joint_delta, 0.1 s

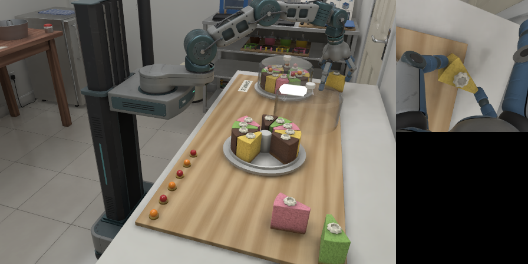R joints -16 -11 55 49 -11 58 69, 732 359 77, 22 23 -95, 85 -52 7, 72, tips 0 -45 157, 117 0 144, 0 46 157, -117 0 143. Torso joints 585. Base. Camera 619 -1132 574, -28 82 -49, 95 33 0

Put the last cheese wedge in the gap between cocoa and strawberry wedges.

R499503490495494515505485t500501500i499500501m500497500r503500502 B500500500
